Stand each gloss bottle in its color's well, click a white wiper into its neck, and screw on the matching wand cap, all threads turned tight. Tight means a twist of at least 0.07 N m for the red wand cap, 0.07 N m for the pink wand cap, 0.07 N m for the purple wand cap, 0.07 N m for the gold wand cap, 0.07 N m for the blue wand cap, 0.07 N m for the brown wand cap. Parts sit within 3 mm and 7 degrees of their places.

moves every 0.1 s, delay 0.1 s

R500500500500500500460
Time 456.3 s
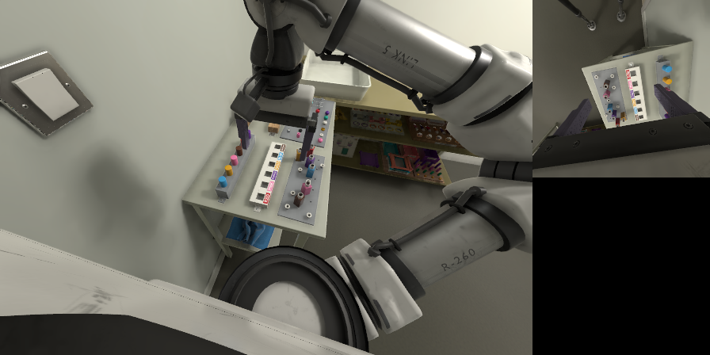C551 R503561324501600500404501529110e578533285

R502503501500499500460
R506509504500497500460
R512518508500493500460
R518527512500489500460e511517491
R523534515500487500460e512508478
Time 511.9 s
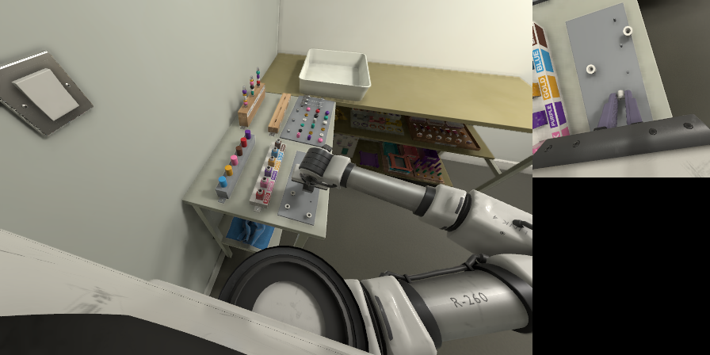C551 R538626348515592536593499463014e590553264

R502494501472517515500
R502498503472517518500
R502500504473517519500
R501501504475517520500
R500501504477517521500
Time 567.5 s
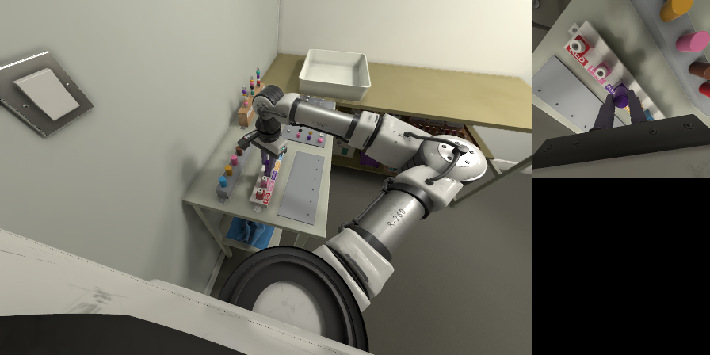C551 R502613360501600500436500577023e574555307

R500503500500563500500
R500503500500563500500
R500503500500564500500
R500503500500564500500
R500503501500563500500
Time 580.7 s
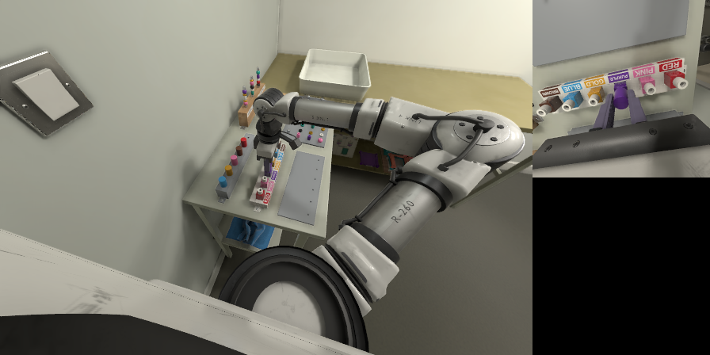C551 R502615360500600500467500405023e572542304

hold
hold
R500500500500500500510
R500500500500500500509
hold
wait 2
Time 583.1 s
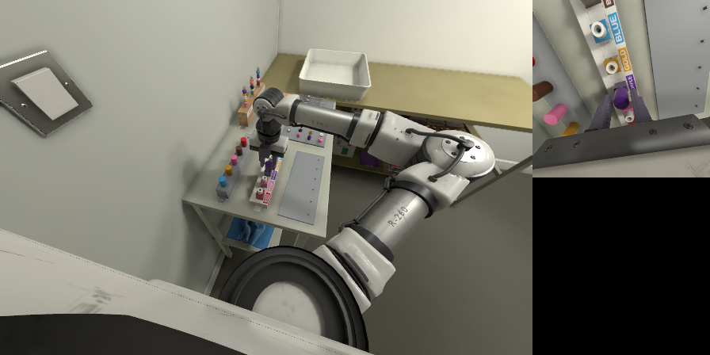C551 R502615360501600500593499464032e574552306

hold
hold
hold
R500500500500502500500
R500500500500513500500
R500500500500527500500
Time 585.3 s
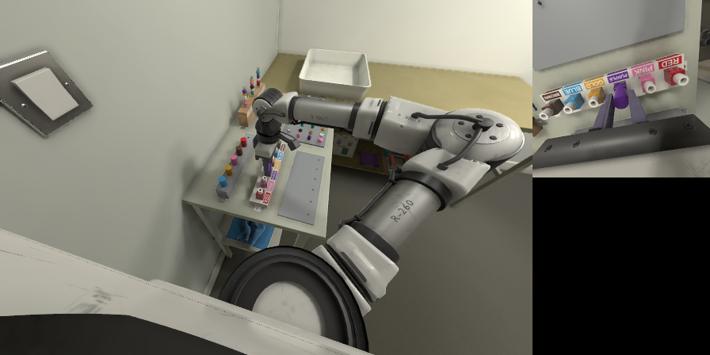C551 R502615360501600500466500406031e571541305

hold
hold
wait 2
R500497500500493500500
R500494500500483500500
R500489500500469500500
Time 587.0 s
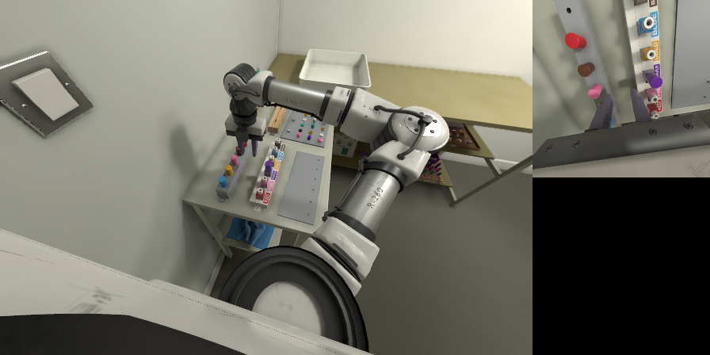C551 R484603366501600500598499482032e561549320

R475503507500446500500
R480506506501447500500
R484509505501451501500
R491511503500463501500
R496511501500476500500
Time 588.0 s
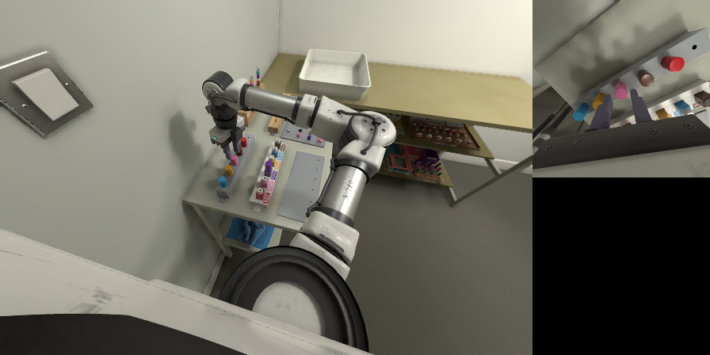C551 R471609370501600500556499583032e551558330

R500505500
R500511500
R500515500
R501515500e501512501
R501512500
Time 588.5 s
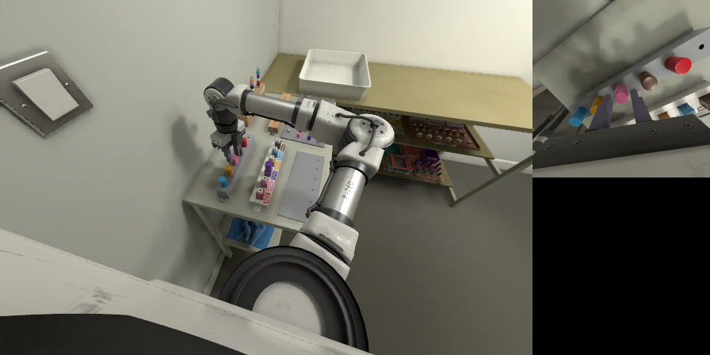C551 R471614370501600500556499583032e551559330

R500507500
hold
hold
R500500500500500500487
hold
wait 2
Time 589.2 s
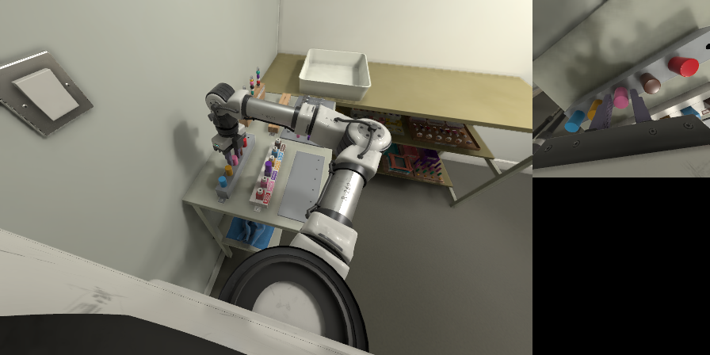C551 R471616370501600500556499583032e552562330

hold
hold
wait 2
R500497500500493500500
R500493500500484500500
R500488500500470500500
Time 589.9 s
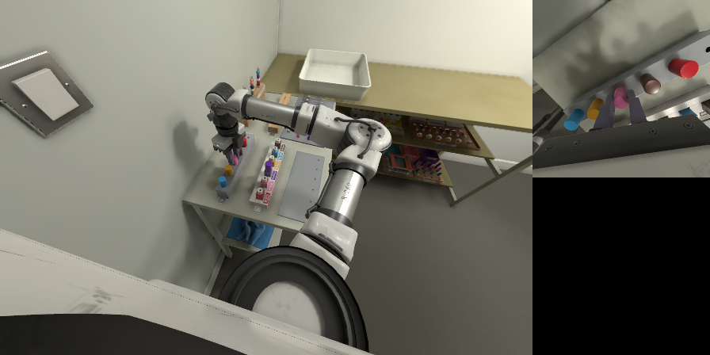C551 R471615370501600500551499586023e552562330

R500484500500459500500
R500478500500452500500
R502473499500449500500
R507473495500448500500
R514476490500448500500e512483489
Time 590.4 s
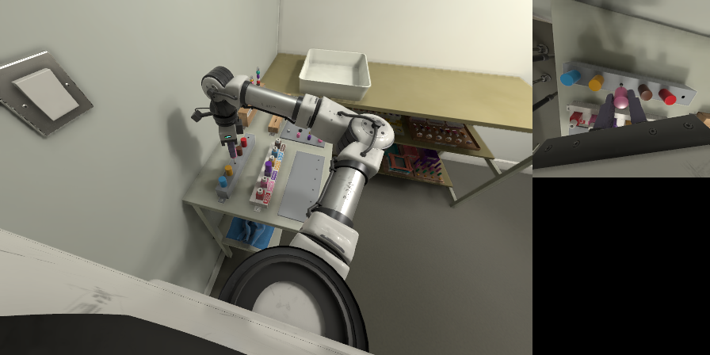C551 R472605369501600501476500597023e551559330

R520482485500448500500e519485484
R524487482500448500500e523487480
R525493481499448500500e524492479
R526494481499448500500e525495478
R526495480500448500500e524493476
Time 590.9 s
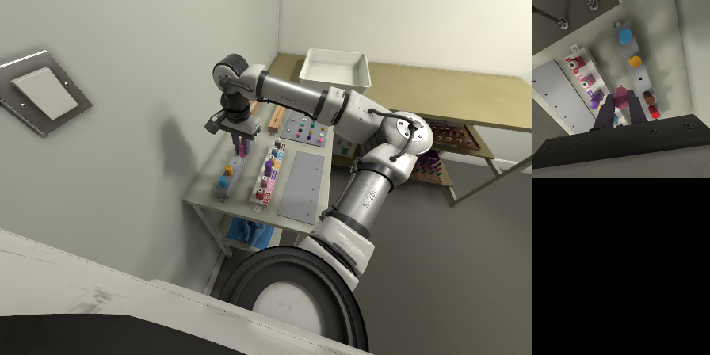C551 R482597361500600500408500539023e561553321

R526496480500448500500e522498477
R523497482500448499500e520494477
R521498484500448499500e517499480
R518500486500450500500e515508484
R516503488499454500500
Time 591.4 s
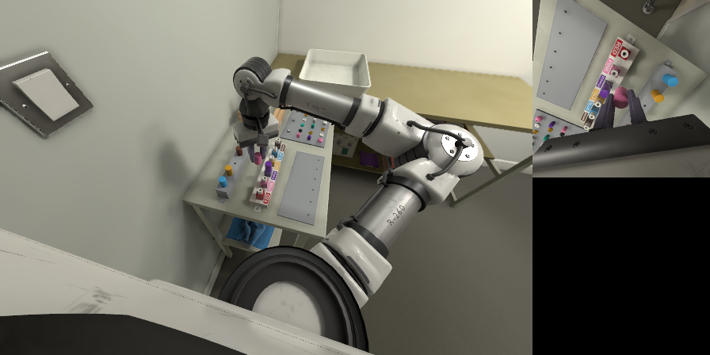C551 R494596351501600501413501450023e571551309

R511506492499465500500
R506509496500477500500
R502508498500488499500
R501506499
R500503500500500500500
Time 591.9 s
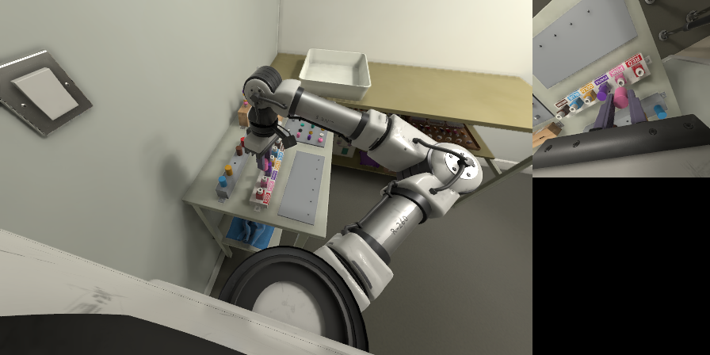C551 R498599348501600500445500416023e575558306

hold
hold
hold
R500503500
R500507500
R500512500
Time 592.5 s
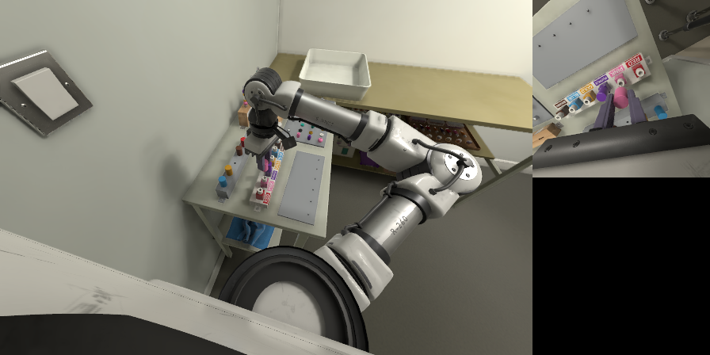C551 R498600348500600500445500417023e576559306

R500515500
R500518500
R500519500
R500518500
R501517500
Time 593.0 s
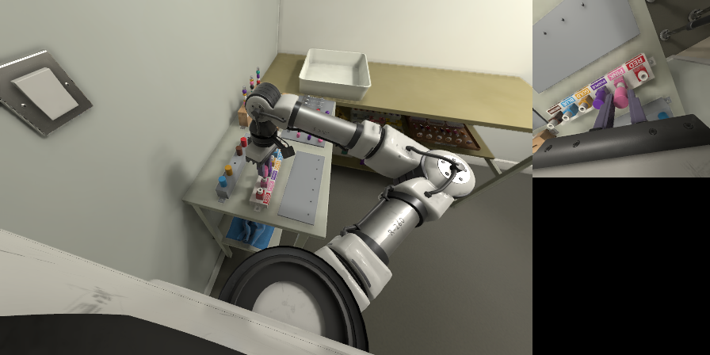C551 R498608348500600500445500417023e576563306

R500514500
R500510500
R500505500
R500505500
hold
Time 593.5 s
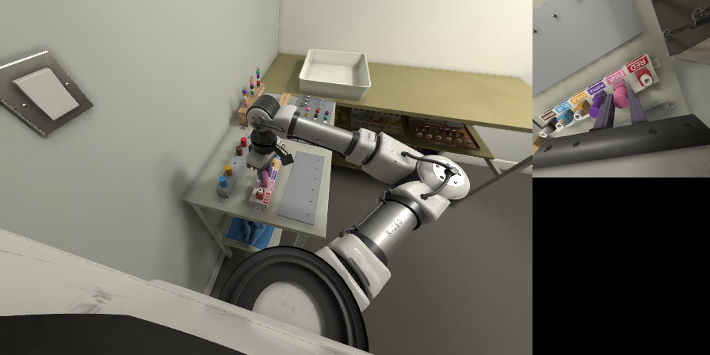C551 R498613348500600500444500417023e577566305

hold
R500505500500516500500
R500505500500534500500
R500505500500549500500
R500504500499558500500
R500504500499562500500
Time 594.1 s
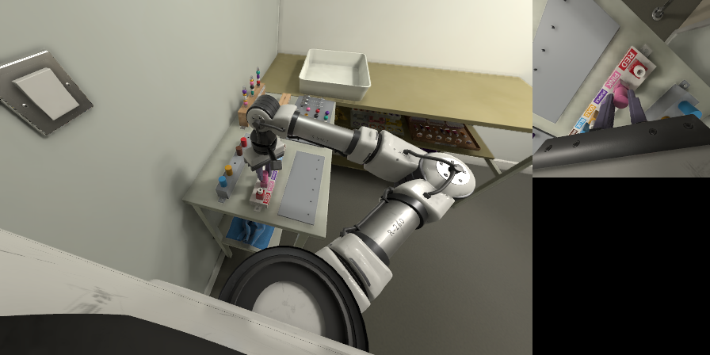C551 R498613348501600500411501454023e577564305

R500504500500563500500
R500504500500563500500
R500504500500564500500
R500504500500564500500e500491498
R500504500500563500500
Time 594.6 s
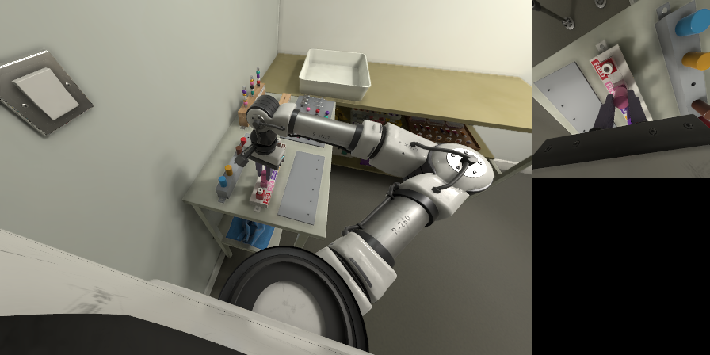C551 R498613348501600500420500560023e577557304

R500504500500563500500
R500504500500563500500
R500503500500564500500
R500503500500564500500
R500503500500563500500
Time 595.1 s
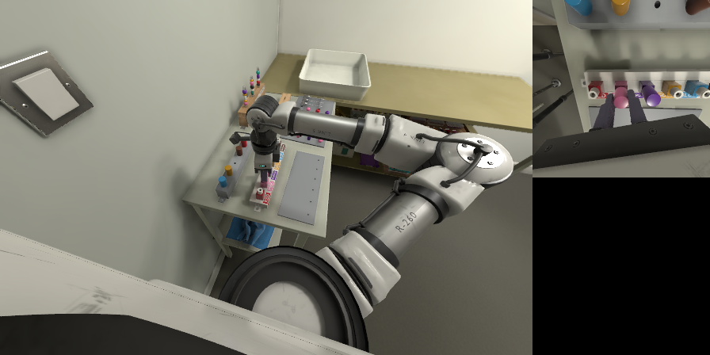C551 R498613348501600500518500598023e576550303

R500503500500563500500
R500503500500564500500
R500503500500564500500e496486498
R500503500500563500500e501501500
R500503500500563500500e501504501
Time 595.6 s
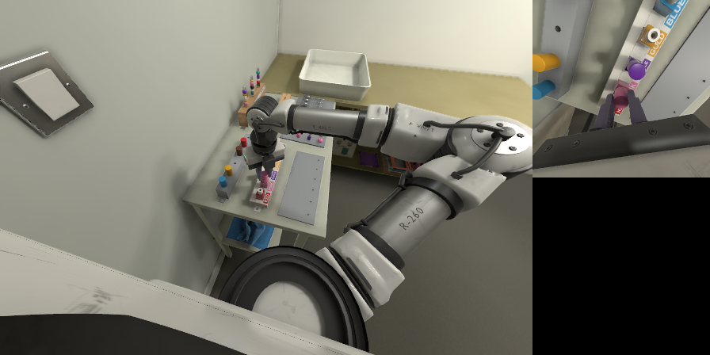C551 R499614348501600500596499527023e574542301

R500503500500564500500e500502501
R500502500500564500500e500502501
R500502500500563500500
R500502500500563500500e500500500
R500502500500564500500e501503500
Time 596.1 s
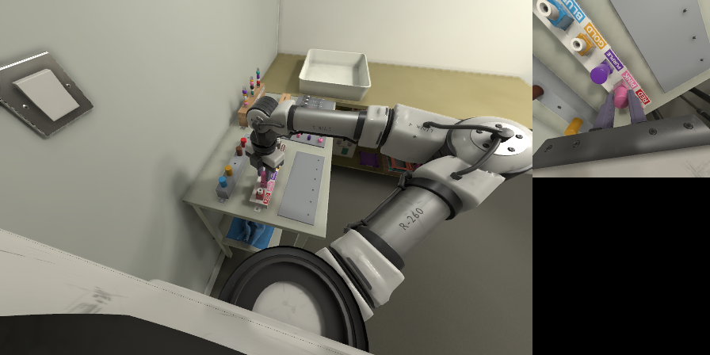C551 R499614348501600500567500426023e574542301

R500502500500562500500
R500502500500555500500
R500502500500544500510e496489498
R500502500500526500507
R500502500500511500500
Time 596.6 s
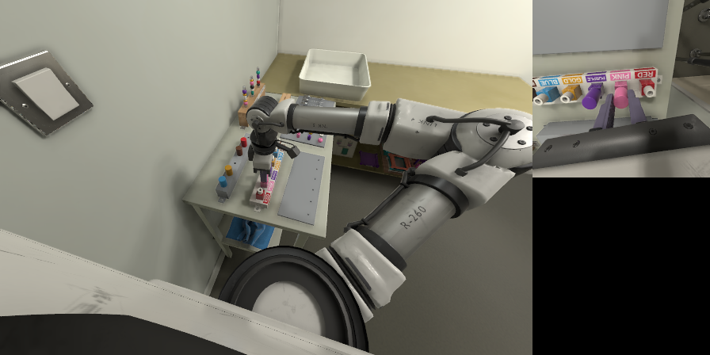C551 R499614348500600500480500402023e573538300

hold
hold
hold
hold
hold
hold
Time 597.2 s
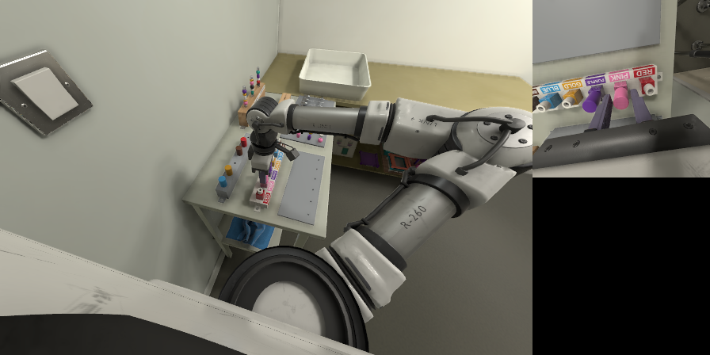C551 R499614348501600500476500403033e573538300

hold
hold
hold
R500500500500484500500
R500500500500466500500
R500500500500451500500
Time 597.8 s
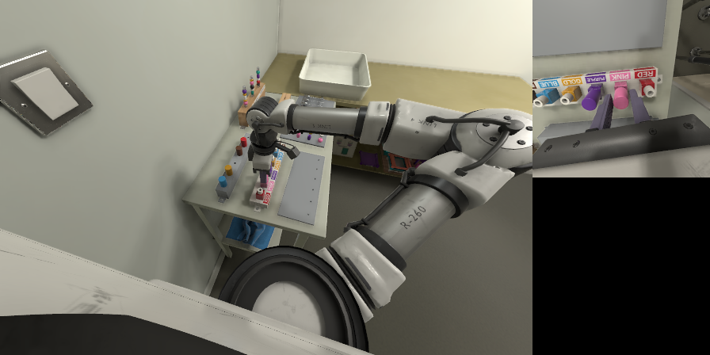C551 R499614348500600500490500400030e573539300

R500500500500443500500
R500500500500438500500
R500500500500437500500
R500500500500437500500e502518505
R500500500500438500500
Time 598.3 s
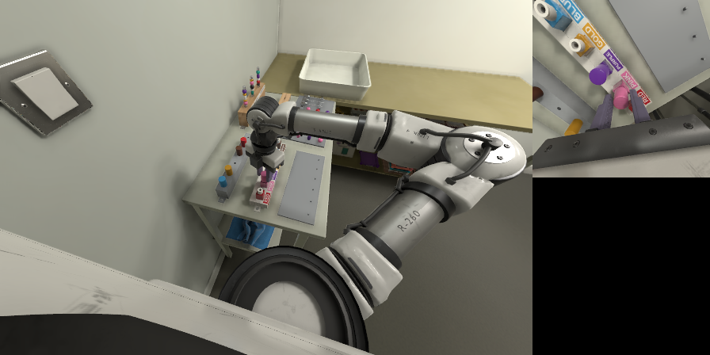C551 R498614348500600500581500441030e575547302

R500500500500438500500
R500500500500437500500
R500500500500437500500
R500500500501437500500
R500500500501437500500e500515503
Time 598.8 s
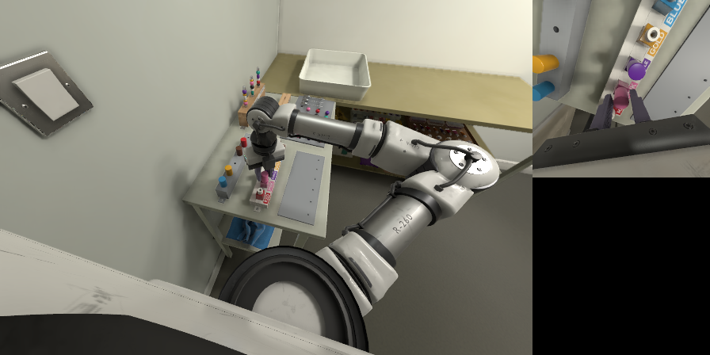C551 R498614348501600500589500546030e577555303

R500501500500437500500
R500501500500438500500
R500500500500438500500
R500500500500437500500
R500500500500437500500
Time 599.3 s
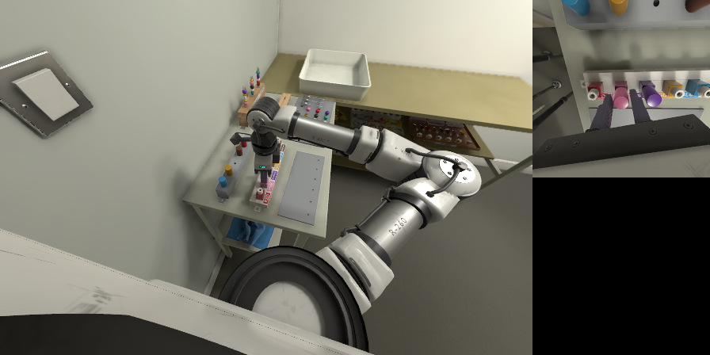C551 R498614348500600500497500600030e577562304

R500500500500437500500
R500500500500437500500
R500500500500437500500e498512503
R500500500500438500500
R500500500500438500500e499493500
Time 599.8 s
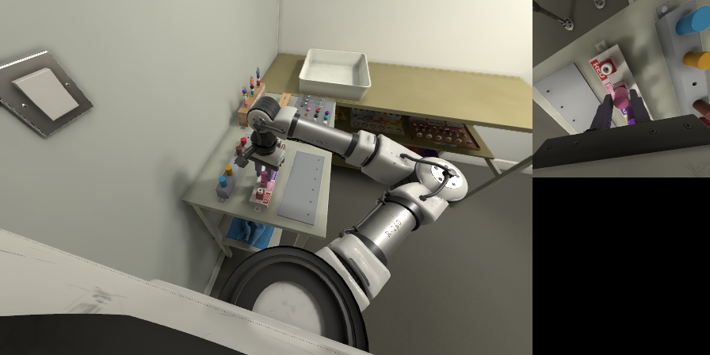C551 R498614348500600500409500541030e577567305

R500500500500437500500
R500500500500437500500
R500501500500439500500
R500500500500446500500
R500500500500456500488
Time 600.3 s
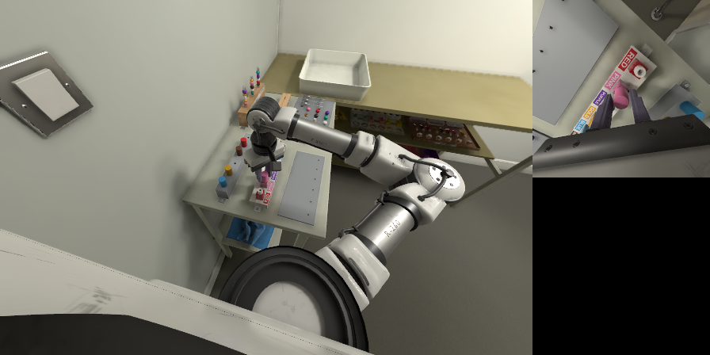C551 R498614348500600500421500438030e577568305

R500500500500474500500
hold
hold
hold
hold
R500500500500503500494
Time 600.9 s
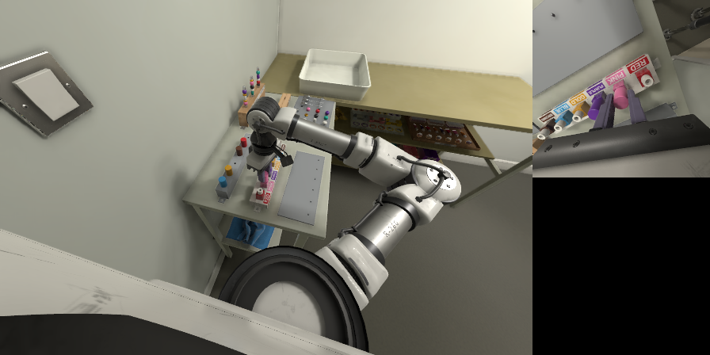C551 R498614348500600500444500417023e577569306

R500500500500516500500
R500500500500532500500
R500500500500548500500
R500500500500557500500
R500500500500561500500
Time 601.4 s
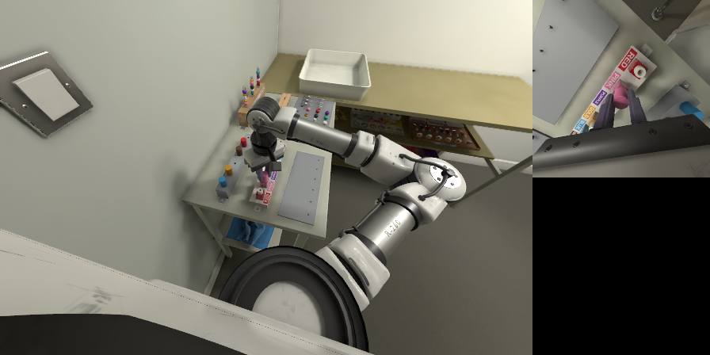C551 R498614348500600500411500455023e577567305

R500500500500563500500
R500500500500563500500
R500500500500563500500
R500500500500563500500
R500500500500563500500e500491498
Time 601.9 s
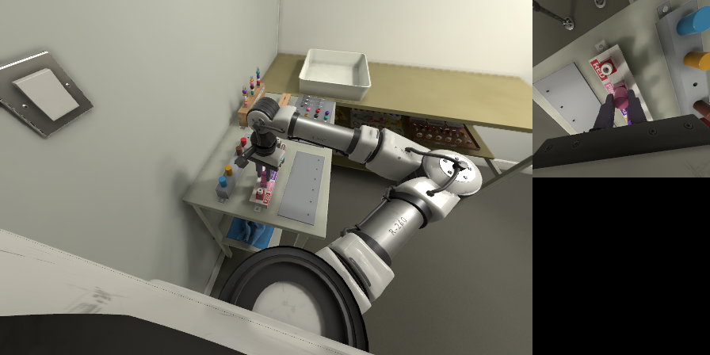C551 R498614348501600500420500560023e577561304

R500500500500562500500
R500501500500562500500
R500501500500563500500
R500501500500563500500
R500501500500563500500
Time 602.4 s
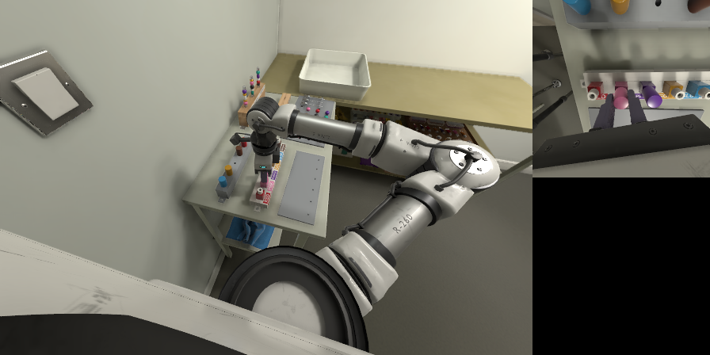C551 R498614348500600500519500598023e577555303

R500501500500563500500e498488498
R500501500500563500500
R500501500500563500500
R500501500500563500500
R500501501500562500500
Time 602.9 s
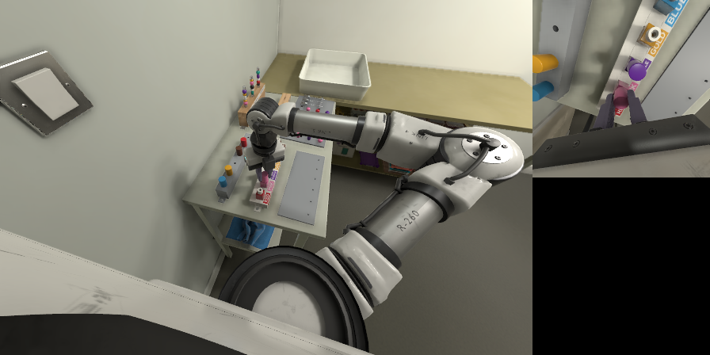C551 R498614348500600500597500526023e575547302

R500501501500562500500e495484498
R500501500500563500500e500500500
R500501500500563500500e500503501
R501501500500563500500e499496499
R501501500500563500500e499502501
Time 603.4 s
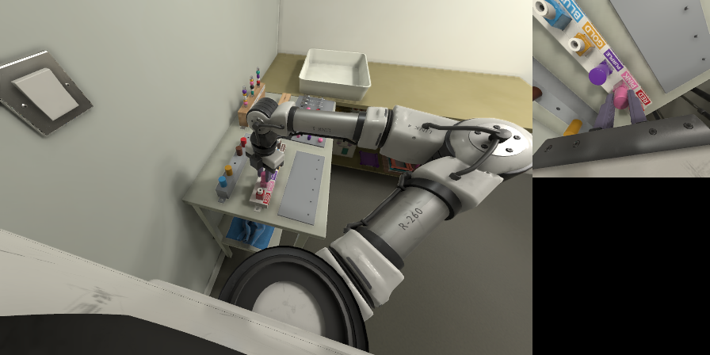C551 R498615348500600500566500425023e574543301

R501501500500561500500e499502501
R500501500499554500500
R500501500499544500510
R500501500500526499507
hold
